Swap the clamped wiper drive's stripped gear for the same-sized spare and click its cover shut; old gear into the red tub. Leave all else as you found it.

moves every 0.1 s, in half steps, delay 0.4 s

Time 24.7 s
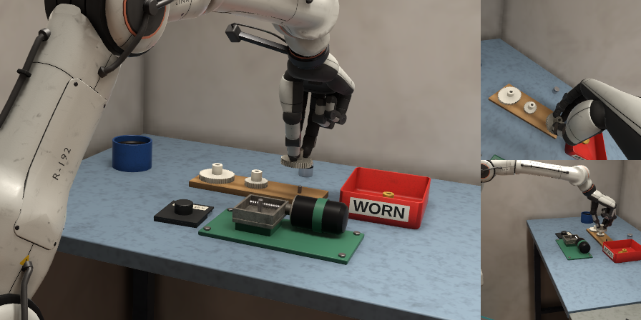C517 R529582560497600506536496593009t521550676i534580678m509582678r486559581l469559573e467514438

R466516426
R480526454
R491524479
hold
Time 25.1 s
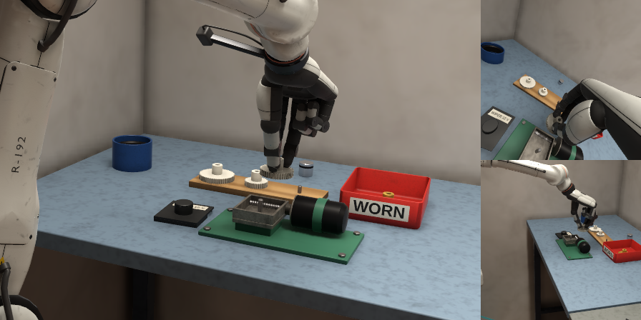C517 R519581538497600507536495593009t521550676i534580678m509582678r485561579l469560572e455504418

hold
hold
R497502498
R497506498
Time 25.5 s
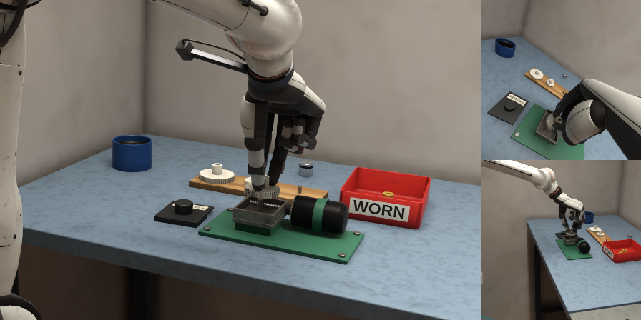C517 R514585527497600506536495593009t521550676i534580678m509582678r485561579l469560572e449502409

R497508496
R499510497
R501510498
R500508500
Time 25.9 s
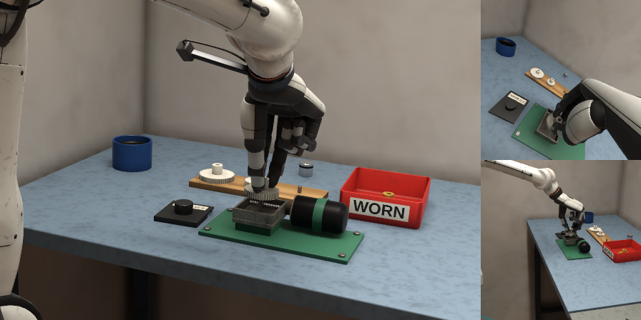C517 R514586527496600505536496593009t521550676i534580678m509582678r485561579l469560572e449502409

hold
hold
R499500497
hold
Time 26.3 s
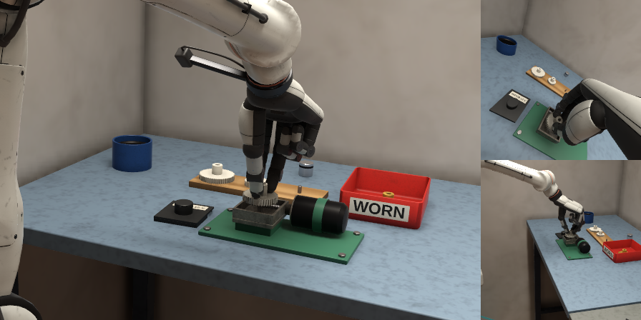C517 R514588527496600505536496593009t521550676i534580678m509582678r485561579l469560572e449502410

R499500497
R499512497
R499524497
R499526497
